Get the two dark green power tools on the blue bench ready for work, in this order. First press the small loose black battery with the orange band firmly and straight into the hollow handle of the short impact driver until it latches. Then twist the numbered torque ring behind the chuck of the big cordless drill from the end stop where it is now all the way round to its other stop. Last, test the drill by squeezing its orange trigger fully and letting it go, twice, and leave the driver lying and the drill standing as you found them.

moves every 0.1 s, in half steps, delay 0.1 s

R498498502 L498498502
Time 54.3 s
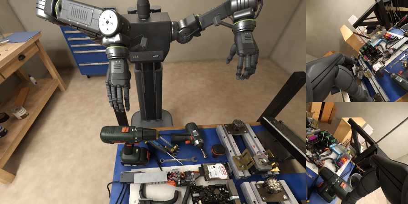C545 R478580330500600500505500400081t513490603i518589604m503590605r489590602l476588586e411532394 L569575358500600500495500600081t513510603i518411604m503410605r489410602l476412586e605540447

R498494502 L498492502
R498480502e502484498 L498480502e498480498
R497460503e502466500 L497460503e498462498
R497442503e502450500 L497442503e498446498
R497436503e502444500 L497436503e497440497
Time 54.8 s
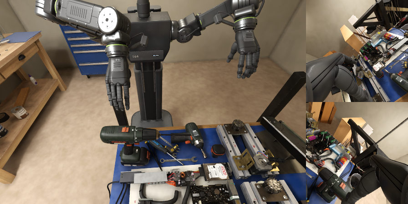C545 R478578330500600500505500400081t513490603i518589604m503590605r489590602l476588586e412530394 L569573358500600500495500600081t513510603i518411604m503410605r489410602l476412586e605538447

R497436503e502444498 L497436503e497440497
R498442502e502444498 L497442503e499442496
R498454502e501448496 L498454502e502446498
L498472502
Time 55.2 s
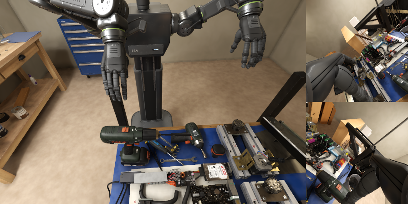C545 R478568330500600500505500400081t513490603i518589604m503590605r489590602l476588586e412521394 L569563358500600500495500600081t513510603i518411604m503410605r489410602l476412586e605529447

hold
hold
hold
hold
hold
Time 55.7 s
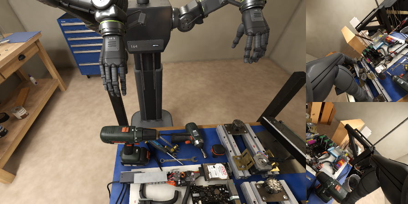C545 R478565330500600500505500400081t513490603i518589604m503590605r489590602l476588586e412517394 L569560358500600500495500600081t513510603i518411604m503410605r489410602l476412586e605525447

Li501500500r500509501l500502501
Lm501500500r500536496l502520506
Li502500500m502500500r502553473l505545497
Lr502543457l506551473
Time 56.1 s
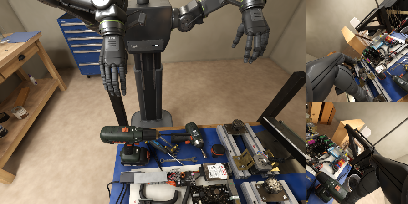C545 R478564330500600500505500400081t513490603i518589604m503590605r489590602l476588586e412517394 L569560358500600500495500600081t513510603i519411604m504410605r489436601l478426591e605525447

Lr502519463l503531461
Ll502509469
Ll500500489
Lr500499496l501500496
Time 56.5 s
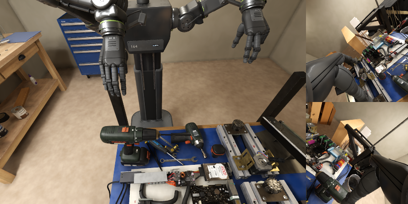C545 R478564330500600500505500400081t513490603i518589604m503590605r489590602l476588586e412517394 L569560358500600500495500600081t513511603i520411604m505410605r491467559l482468553e605525447

L501498504r500500498
L509506504500496502500r500500498
L528518504499490504500r500500499
L550536506500482508500e520532516
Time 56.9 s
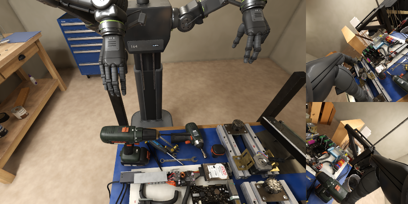C545 R478564330500600500505500400081t513490603i518589604m503590605r489590602l476588586e412517394 L570560358499600500494500600081t513511603i520411604m505410605r492467556l482468551e605525447

L571556507501476512500e527550523
L588582510503470516500e532568528
L593608515504466520500e535586529
L585636517507466523500e536610527
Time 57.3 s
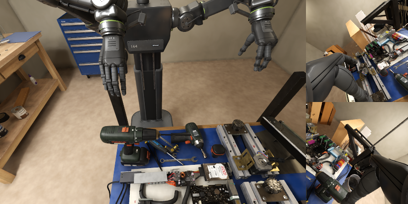C545 R478564330500600500505500400081t513490603i518589604m503590605r489590602l476588586e411516394 L581570359492600500481498598081t513511603i520411604m505410605r492467556l482468550e609532451

L565664517510468527500e532628518
L536686515514472526500e525642503
L506700509517476523500e514648487
L472702502520484518500e499650465
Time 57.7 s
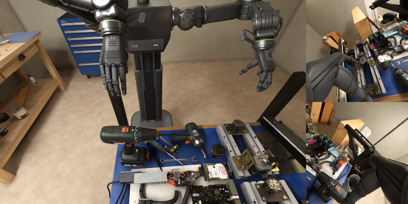C545 R478564330500600500505500400081t513490603i518589604m503590605r489590602l476588586e411516394 L592595361477597503466489593081t513511603i520411604m505410605r492467556l482468550e615552454

L433698492521494512500e486652444
L393684480521506504500e470648418
L356666469518516496500e456632397
L332640462512526487500e442610379
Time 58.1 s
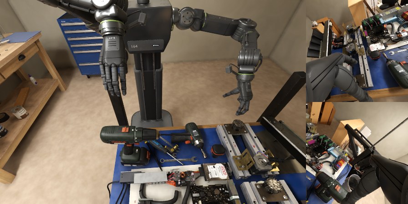C545 R478564330500600500505500400081t513490603i518589604m503590605r489590602l476588586e411516394 L582627360470595513464476590081t513511603i520411604m505410605r492467556l482468550e614575448

L318614461506532480500e434582371
L316588463501538475500e427556366
L325564467496542470500e421532368
L340544470489542468500e421514378
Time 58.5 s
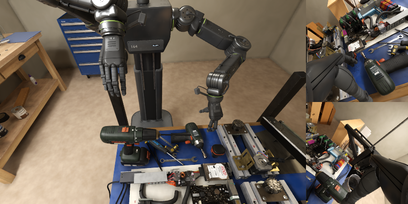C545 R478564330500600500505500400081t513490603i518589604m503590605r489590602l476588586e411516394 L554645353483596522477475594081t513511603i520411604m505410605r492467556l482468550e605590429

L362528476484540464500e423498389
L385516479483536467500e428488403
L410508482481532469500e438482421
L432502486482526475500e448482437
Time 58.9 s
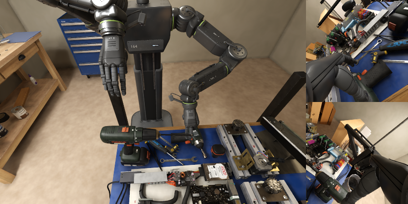C545 R478564330500600500505500400081t513490603i518589604m503590605r489590602l476588586e412516394 L533650348505599516494485599081t513511603i520411604m505410605r492467556l482468550e593591410

L453500490486520481500e460484455
L470498494491512488500e473488471
hold
hold
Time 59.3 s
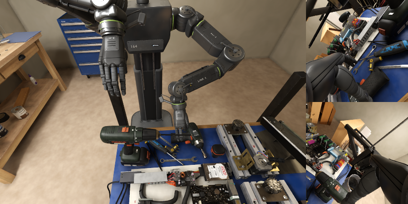C545 R477564330500600500505500400081t513490603i518589604m503590605r489590602l476588586e412516394 L526650346517598507504492600081t513511603i520411604m505410605r492467556l482468550e586589402

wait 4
L499498504
hold
hold
hold
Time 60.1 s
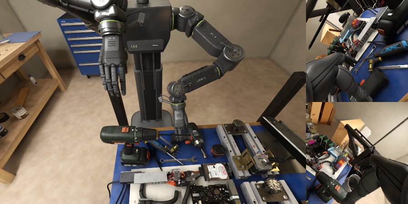C545 R478564330500600500505500400081t513490603i518589604m503590605r489590602l476588586e411516394 L526650346518598507504492600081t513511603i520411604m505410605r492467556l482468550e585588401

Li500501500
Lt500494501i500508501m500506500
L500496502t500489501m500512500
L500496502500502498500t500492501i500507501m500511500
Lt500495500i500505500m500505500
Lt500495501m500501500l500499499
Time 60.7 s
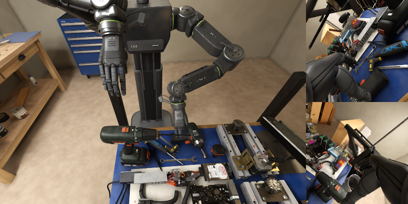C545 R478564330500600500505500400081t513490603i518589604m503590605r489590602l476588586e411516394 L526650346518598507504492600069t513501605i520419605m505421605r492467556l482468550e585588401

Lt500483501i500508501m500507500r500500498l500500498
Lt500497500i500501500m500502500r500499499l500499500
Lt500490499i500505500m500506499r500499498l500500499
Lt500508499i500497499m500497500r500500501l500500501
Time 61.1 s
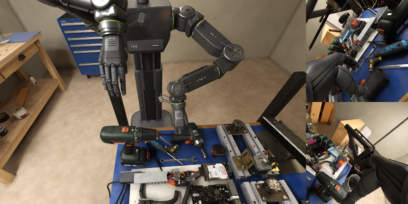C545 R478564330500600500505500400081t513490603i518589604m503590605r489590602l476588586e411516394 L526650346518598507505492600052t513491606i520426606m505426605r492467555l482467549e585588401

Lr500500501
hold
hold
L501514504
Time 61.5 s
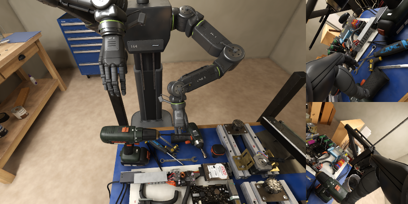C545 R478564330500600500505500400081t513490603i518589604m503590605r489590602l476588586e411516394 L526650346518598507505492600061t513498605i520424605m505423605r492466555l482467550e585588401

L503528503498498500500
L507550505
L509564506
L512574508
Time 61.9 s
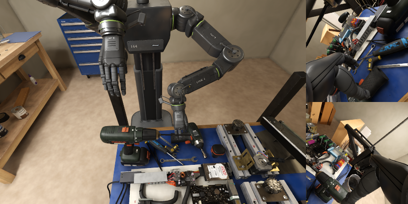C545 R477564330500600500505500400081t513490603i518589604m503590605r489590602l476588586e411516394 L526654346518598506504493600063t513499605i520423605m505423605r492466556l482467550e585590402

L512576510
L510564508
L508550507498498500500
L505530505
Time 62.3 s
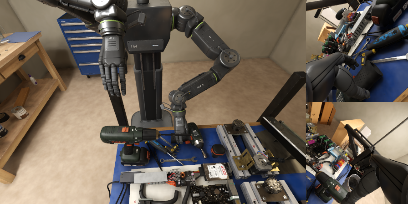C545 R478564330500600500505500400081t513490603i518589604m503590605r489590602l476588586e411516394 L528665347518598506504493600063t513499605i520423605m505423605r492466556l482467550e584595404

hold
hold
hold
hold
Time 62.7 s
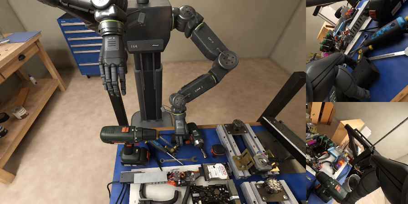C545 R478564330500600500505500400081t513490603i518589604m503590605r489590602l476588586e411516394 L529669348518598506503493600063t513499605i520423605m505423605r492466556l482467550e583597405

Lt500495500i500506500m500505500
hold
Lt500495500i500506500m500505500
Lt500496500i500506500m500505500
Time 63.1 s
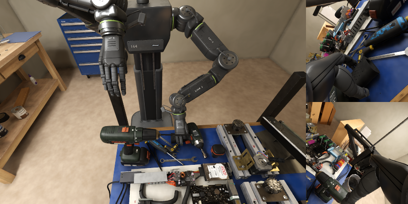C545 R478564330500600500505500400081t513490603i518589604m503590605r489590602l476588586e411516394 L529669348518598506503493600054t513495605i520428605m505427605r492466556l482467550e583597405

Lt500496500i500505500m500505500
Lt500496500i500501500m500505500
Lt500496500i500499500m500505500
Lt500496500m500505500
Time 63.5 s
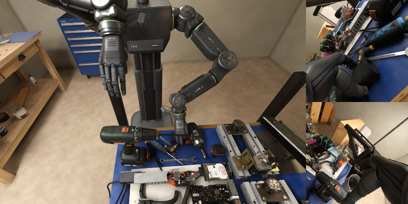C545 R478564330500600500505500400081t513490603i518589604m503590605r489590602l476588586e411516394 L529669348518598506503493600045t513490605i520432605m505433605r492466556l482467550e583597405

Lt500499500i500501500m500501500
Lt501485498i499508500m500507498r500500499l500500499
Lt502470493i499516498m500514496r500500497l500500498
Lt504461486i499520496m499519493l501500498
Lm499519493l501499498
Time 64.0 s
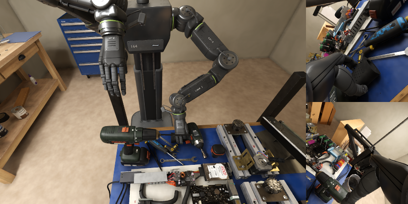C545 R478564330500600500505500400081t513490603i518589604m503590605r489590602l476588586e411516394 L529669348518598506503494600041t513488605i519433605m505435605r492466554l482467549e583597405

Lt504461485i498522495m499521492r500500498l501499498
Lr500500498
Lr500500498l500500498
hold
Lr500500498l500500498
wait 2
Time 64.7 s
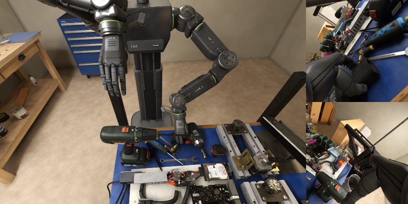C545 R478564330500600500505500400081t513490603i518589604m503590605r489590602l476588586e411516394 L529669348518598506503493600040t513487604i519434605m504435605r492466549l482466545e583597405

Lr500499498l500499498
hold
L500496502499500504500
L500488502497500515500e516490507
R497500503503500493500 L505478503494500528500r500499499
R493502506509500484500 L509466502491500543500
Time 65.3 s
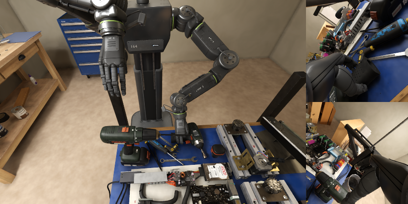C545 R477564330500600500505500400081t513490603i518589604m503590605r489590602l476588586e411516394 L529669348514599505503494600039t513487604i519434605m504435605r492465547l482465543e584597405

R486508509518500468500 L513458505489500555500
R478512513525500454500 L520452506487500564500
R472518514533500442500 L526450507486500570500
R468520515536500437500 L530450508485500573500
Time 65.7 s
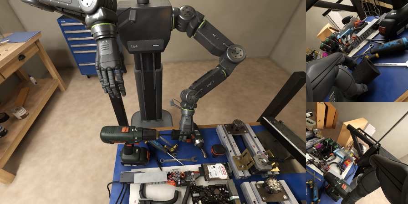C545 R476566331517598510505509401081t513490603i518589604m503590605r489590602l476588586e406520394 L530663348485599499504501600039t513487605i519434605m504436605r492465547l482465543e593594413

R468522515537500433500 L537454509485500575500
R470522514537500433500 L539458510485500575500t502461485m500520493r499499500
R471522516537500433500 L543462511486500577500
R471524516537500433500 L548468512485502575500
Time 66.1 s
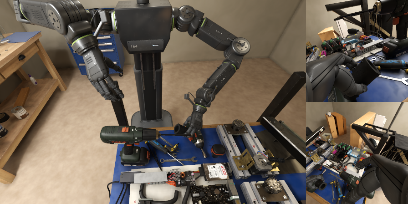C545 R473569334550582528512526404081t513490603i518589604m503590605r489590602l476588586e392532394 L535656349447584492501511599039t512487604i519434605m504436605r492464547l482465543e603591426

R471524516537500433500e446586514 L550472512485502575500
R473526516537500433500 L550478512485500573500
R475526516537500435500 L546472515486500568500e498522521
R475528516537500435500 L539458518487500564500e500518520
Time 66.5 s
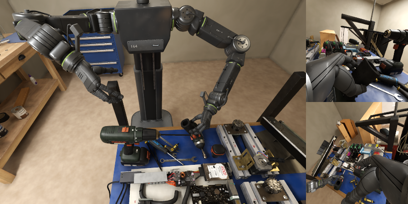C545 R470572337574552543524538411081t513490603i518589604m503590605r489590602l476588586e383546396 L542651350418556486496518598039t511487604i519434605m504436605r491464547l482465543e606591433

R475526518537500433500 L525428519488502552500e509496523
R474526520537500433500 L507394521t507460485
R476526519537500433500 L492364518495504515500
R478528521537500433500 L483346518495506507500
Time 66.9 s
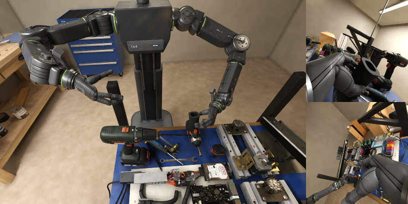C545 R467575339586513549540544420081t513490603i518589604m503590605r489590602l476588586e378560399 L545639352407532484491521597039t509487604i519435605m504436605r491464547l482465543e607591437

R480528521537500433500 L479338515497510505500
R480528521537500433500 L478336513497512505500
R480528521537500433500 L478334513497516505500
R482528522537500433500 L478330513495516505500
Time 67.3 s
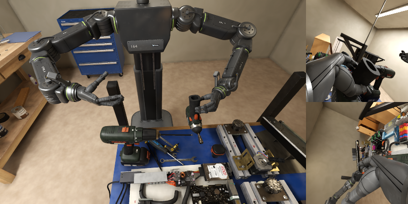C545 R464578342583471548556543429081t513490603i518589604m503590605r489590602l476588586e376575403 L542614354405529489495522597039t510487604i519435605m504436605r491464547l482465543e612579442

R485526524537500433500 L476328513495518505500t508460485
R485526524537500433500e520598528 L472328512495518505500
R487524523537500433500e528606535 L463330510495520505500
R485526524537500433500e536614544 L451334510495522505500
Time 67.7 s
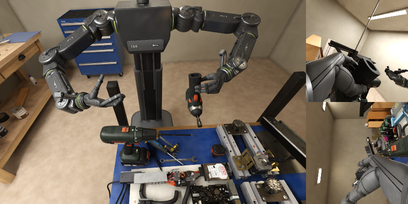C545 R461581345566435538569533436081t513490603i518589604m503590605r489590602l476588586e377588407 L538588356404527497504524597039t512487604i519435605m504436605r491464547l482465543e614569444

R486522521534500440500e540606545 L430340509495524507500
R488518519528500449500e540590543 L410354509495526507500
R491512514519500465500e531564532 L387374508494528509500e475462411
R494508509512500479500 L364396506494530509500e463452393
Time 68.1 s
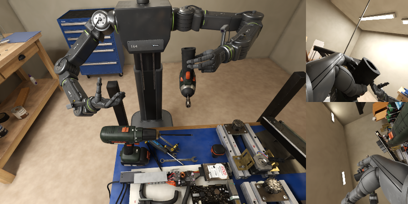C545 R458584347542412524578521441081t513490603i518589604m503590605r489590602l476588586e382605414 L528564357403524510516527595039t512487605i519435605m504436605r491464547l482465543e614564440

L347424504494530509500e450448380
L335450502494530509500e436462370
L329472502493530508500e423482367
L327486502493530508500e406502365
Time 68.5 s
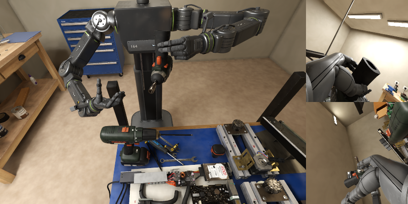C545 R457585347536409520579518442081t513490603i518589604m503590605r489590602l476588586e385610416 L504552358405520525531531590039t513488605i519435605m504437605r491464547l482465543e607557422

L325494502493528508500e392520367
L325498502494528509500e377526375
L341498503496524509500
R501498504 L370498503498520509500
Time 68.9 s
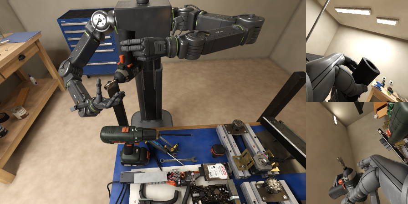C545 R457585347536409520579518442081t513490603i518589604m503590605r489590602l476588586e385609416 L476551358410518540544535583039t513488605i519435605m504437605r491464547l482465543e591557401

L411496503497514507500
L451496502
Lt503460485
L498496502
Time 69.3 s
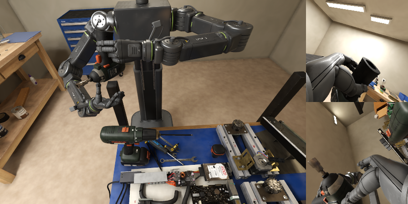C545 R457585347536409521579518442081t513490603i518589604m503590605r489590602l476588586e385610416 L462551358413516547550537578039t513488605i519435605m504437605r491464547l482465543e577560390

hold
hold
hold
hold
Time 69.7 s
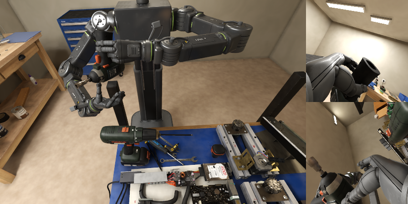C545 R457585347536409521579518442081t513490603i518589604m503590605r489590602l476588586e385610416 L462551358413516547549537579039t512488605i519435605m504437605r491464547l482465543e577560390

R501498506 L503496503
R504496507 L505496505
hold
hold
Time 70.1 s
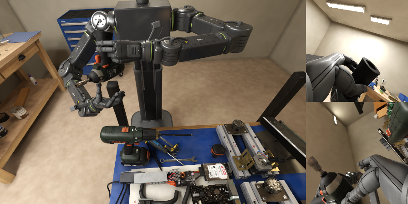C545 R457585348536409521579518442081t513490603i518589604m503590605r489590602l476588586e384610416 L462551358413516547549537579039t512488605i519435605m504437605r491464547l482465543e577560390

L503496503
hold
hold
L499510496498502500500
